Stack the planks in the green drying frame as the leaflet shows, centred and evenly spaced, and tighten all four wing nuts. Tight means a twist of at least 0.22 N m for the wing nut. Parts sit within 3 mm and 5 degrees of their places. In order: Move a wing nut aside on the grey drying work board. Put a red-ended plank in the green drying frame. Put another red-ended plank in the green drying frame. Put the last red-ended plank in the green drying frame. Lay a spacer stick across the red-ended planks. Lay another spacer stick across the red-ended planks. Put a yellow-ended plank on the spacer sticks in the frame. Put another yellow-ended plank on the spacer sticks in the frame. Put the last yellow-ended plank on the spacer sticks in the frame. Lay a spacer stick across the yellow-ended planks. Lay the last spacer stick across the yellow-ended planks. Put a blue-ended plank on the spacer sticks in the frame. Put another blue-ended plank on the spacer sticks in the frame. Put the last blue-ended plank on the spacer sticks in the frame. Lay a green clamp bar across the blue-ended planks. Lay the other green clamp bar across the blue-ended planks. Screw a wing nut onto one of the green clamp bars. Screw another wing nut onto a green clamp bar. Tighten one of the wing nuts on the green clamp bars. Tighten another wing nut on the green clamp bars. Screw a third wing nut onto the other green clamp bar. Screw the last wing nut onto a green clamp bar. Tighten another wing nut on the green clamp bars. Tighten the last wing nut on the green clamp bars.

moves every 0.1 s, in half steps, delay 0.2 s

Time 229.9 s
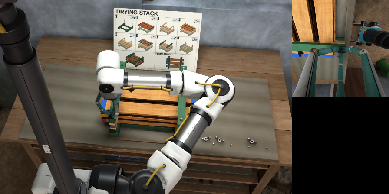C554 R463782436495600500445497417011t500488699i508506699m489507699e554719412

R489492492501500494500t500499499i502501499m498501499
R489490490t500499499i503502500m497502500
R489490490501500496500t500494499i510505500m492504500
R491490491501500496500t500487499i514507500m488506500
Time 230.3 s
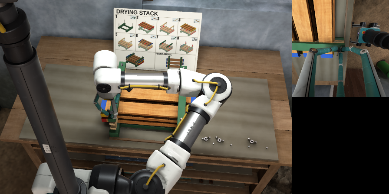C554 R462781436498600500445499417017t500482700i510507699m488509699e552717413

R501492480t500484499i514507500m488506500
R510496469500498498500t500490500
R507498459t500499501
R496498455500496500500e507490491
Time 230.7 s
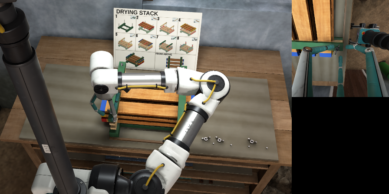C554 R462780433500600500445500417048t500466699i525514699m475515699e550716414

R477498463e494492503
R463500473500496500500t500503500e478494513
R457500490498496500500t500505499e469498520
R455500506t500506499
